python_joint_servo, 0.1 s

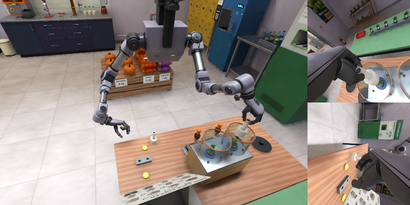R joints -6 38 85 99 -74 -156, 399 -341 133, 67 38 -64, -50 87 -1, 36, tips 15 21 125, 23 72 125, 5 72 126, -11 40 66, -27 38 59. L joints 46 2 81 -21 -96 31, 649 348 436, -1 0 -100, -77 -64 1, 16, tips 15 -31 124, 22 -63 125, 5 -61 125, -12 -43 56, -28 -40 51. Torso joints 569. Base. Camera 1135 -278 1038, -75 15 -64, 17 99 3
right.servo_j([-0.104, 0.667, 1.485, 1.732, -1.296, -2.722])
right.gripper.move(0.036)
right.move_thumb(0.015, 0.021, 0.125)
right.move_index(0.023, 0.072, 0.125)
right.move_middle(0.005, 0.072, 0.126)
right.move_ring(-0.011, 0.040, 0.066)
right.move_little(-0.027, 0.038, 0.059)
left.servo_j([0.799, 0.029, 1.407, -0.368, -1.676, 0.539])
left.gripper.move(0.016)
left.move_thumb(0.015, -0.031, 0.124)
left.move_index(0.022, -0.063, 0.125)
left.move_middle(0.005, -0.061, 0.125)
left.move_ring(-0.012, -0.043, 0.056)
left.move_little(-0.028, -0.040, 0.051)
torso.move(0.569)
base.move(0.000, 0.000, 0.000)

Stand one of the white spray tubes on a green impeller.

right.move_index(0.023, 0.073, 0.126)
left.servo_j([0.738, 0.032, 1.392, -0.361, -1.603, 0.571])
left.gripper.move(0.000)
left.move_thumb(0.017, -0.049, 0.119)
left.move_index(0.021, -0.054, 0.122)
left.move_middle(0.005, -0.052, 0.121)
left.move_little(-0.027, -0.040, 0.051)
